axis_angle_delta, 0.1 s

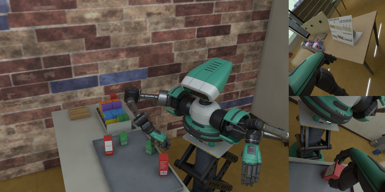R 351 -76 982, -1 -2 -100, -71 70 0, 50, tips 15 14 125, 24 79 126, 7 79 125, -10 40 66, -22 40 60. L 299 402 1086, -1 1 -100, -87 -50 0, 96, tips 15 12 123, 21 -106 124, 4 -106 125, -13 -107 122, -28 -104 102. Base. Camera 1226 781 1914, -60 -67 -44, -75 67 0

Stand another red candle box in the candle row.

right position: 0.7 3.4 -0.3; rotation: 0.20 -0.13 0.97 4.5; thumb: 0.0 0.0 0.0; index: 0.0 0.0 0.0; middle: 0.0 0.0 0.0; ring: 0.0 0.0 0.0; little: 0.0 0.0 0.0
left position: 0.0 0.0 0.0; rotation: -0.80 -0.14 -0.59 0.1
base: 0.0 0.0 0.0
